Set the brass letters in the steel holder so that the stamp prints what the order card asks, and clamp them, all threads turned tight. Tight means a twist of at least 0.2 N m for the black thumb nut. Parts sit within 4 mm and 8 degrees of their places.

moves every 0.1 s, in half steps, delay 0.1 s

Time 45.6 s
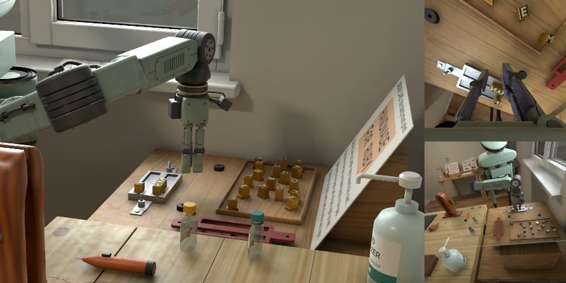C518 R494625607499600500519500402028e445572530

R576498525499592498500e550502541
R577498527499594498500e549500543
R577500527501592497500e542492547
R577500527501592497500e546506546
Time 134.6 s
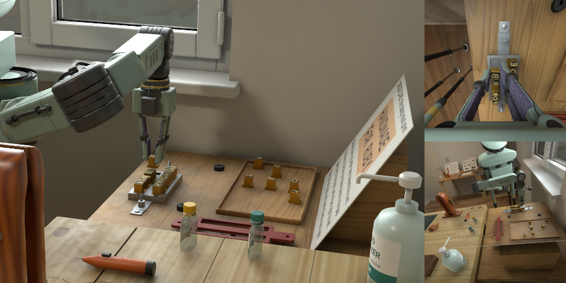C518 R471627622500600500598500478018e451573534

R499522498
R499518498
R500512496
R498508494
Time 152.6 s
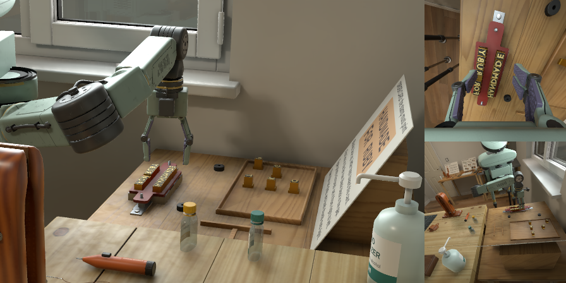C518 R480624617500600500600500507068e451581531

R587498587500400500500e585508588
R585502585502400499500e577520586
R585506585502400499500e562500589
R575512576501410497500e546494580
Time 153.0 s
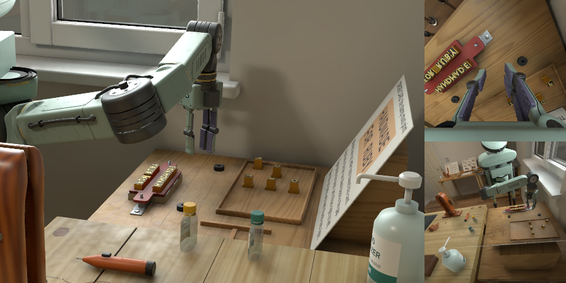C518 R498624635499600500571501570034e468582549

R560520561501428497500
R538528537501456497500
R520532516501480497500
R505528504
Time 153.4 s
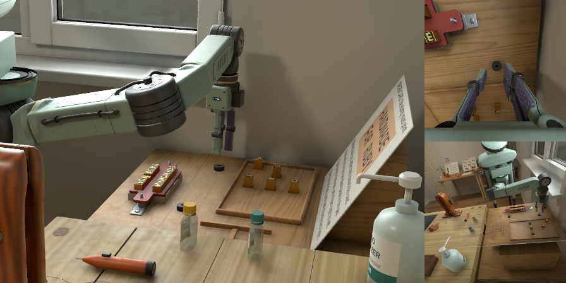C518 R509628646499600500534501594034e477583563

R499522498
R499514498502500499500
hold
hold
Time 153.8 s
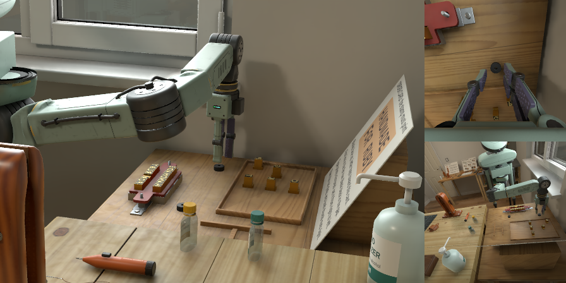C518 R509632645500600500533500594034e477585562

hold
R499510503
R498522504
R498528504
R498524501
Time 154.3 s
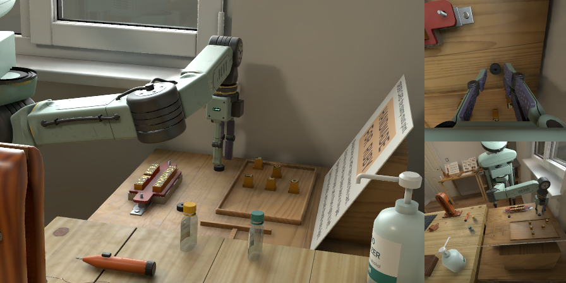C518 R509634646500600500533500594034e477586562

R500516500
R500510500
hold
R500502500500500500485
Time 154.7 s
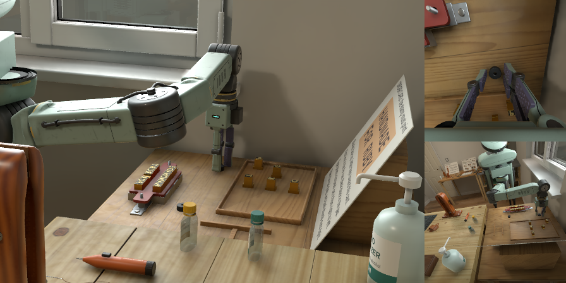C518 R509638646500600500533500594034e477588562

hold
hold
hold
hold
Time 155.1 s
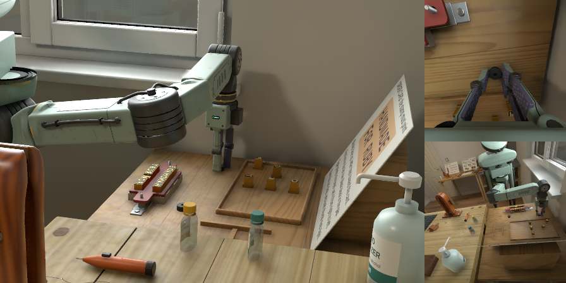C518 R509639646500600500533500594025e477588562

hold
R500496500500500500493
R500482500500500500504
R500464500
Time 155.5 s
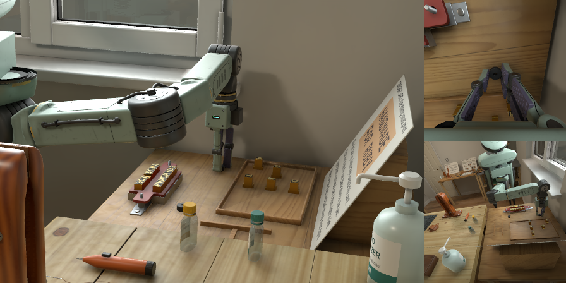C518 R509638646500600500533500594024e477588562

R500446500
R497438499498498501500
R481446493498484501500
R460460485500464500500
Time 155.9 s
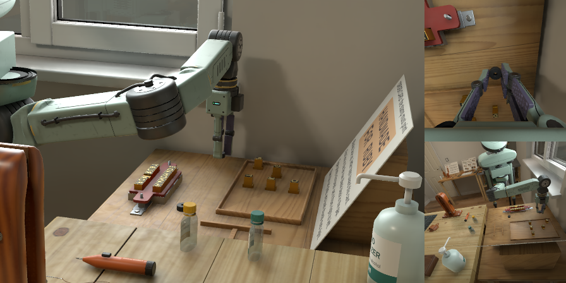C518 R508629646500600500533500594024e477583563

R434478475500442500500e475480461
R417490470500426500500e470482453
R406498468498418501500e473500451
R410504467499420503500e474506455
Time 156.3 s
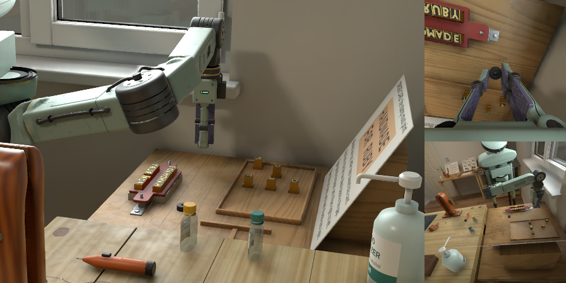C518 R496623642501600500496500600024e472580556

R425516472499432503500e472496461
R445524481499452503500e482502471
R470524491499474503500
R489518498
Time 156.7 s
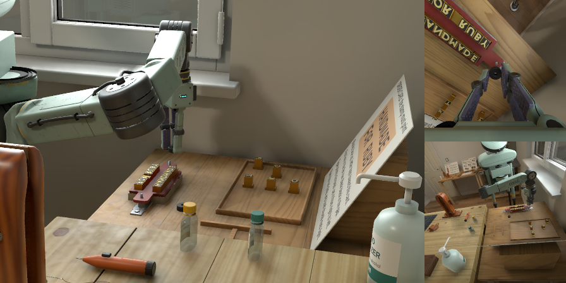C518 R481625636501600500451501587024e467580548

R500510500
hold
hold
hold
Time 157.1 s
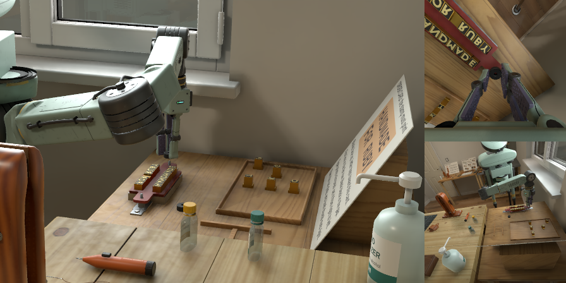C518 R479628636500600500447500585024e467582547

R500506500
R500512500
R500514500
R500512500
R500510500
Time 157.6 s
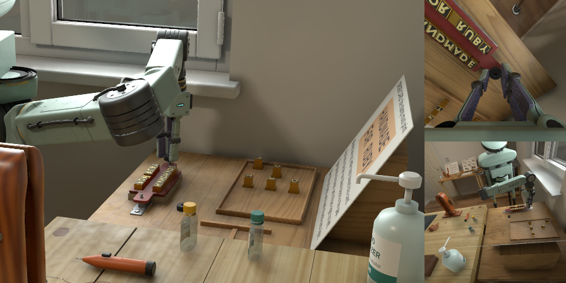C518 R479630636500600500447500585024e468583547

R500508500
R500508500
R499506498
R499504498
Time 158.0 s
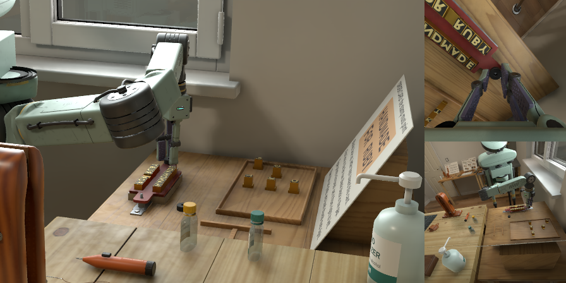C518 R479632636500600500447500585024e468584547

hold
hold
R499504498500548500500
R499504498500598500500
R499502498500622500500
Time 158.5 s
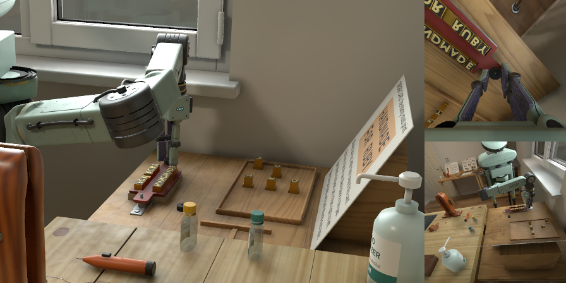C518 R479632636500600500457500590024e467582547

R499502498500624500500
R498502501500624500500e488476500
R498502501500626500500e500500500
R498502501500626500500e501500502
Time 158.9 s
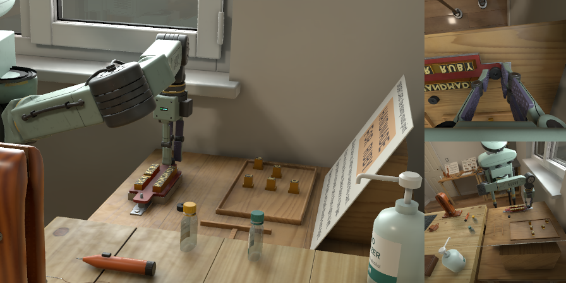C518 R479632635500600500541500591024e464574546

R500502500500624500500e500498500
R500502500500624500500e498496501
R500502500500624500500e503506501
R501502502500624500500e500498500
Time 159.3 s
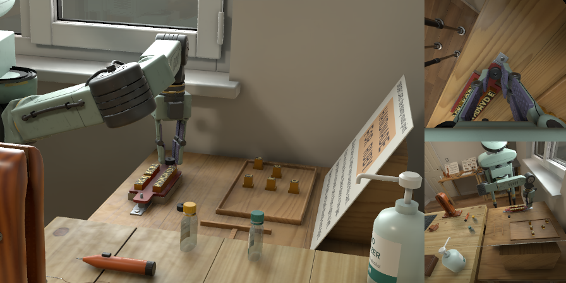C518 R479632635500600500597500526024e464574546

R501502502500626500500e503504501
R501502502500626500500e503504501
R501502502500626500500e502504499
R501502502500622500500e498496501
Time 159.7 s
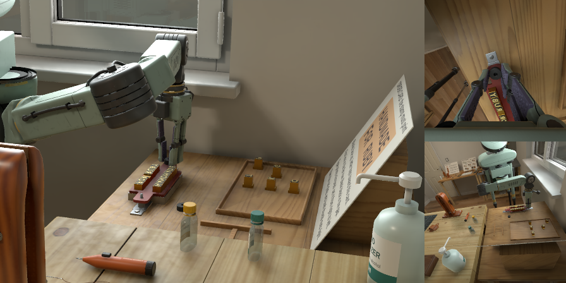C518 R479632636500600500581500441024e464575547

R503502501500624500500e497494499
R503502501500626500500e502504499
R503502501500626500500e500498500
R502502499500624500500e503510498
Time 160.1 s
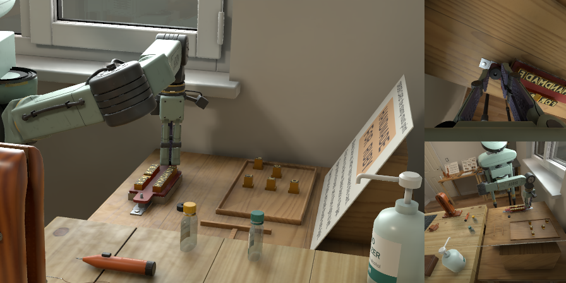C518 R479632636500600500507500400024e464574547

R502502499500626500500e496494498
R502502499500626500500e499502498
R502502499500618500510e494490499
R502502499500574500506
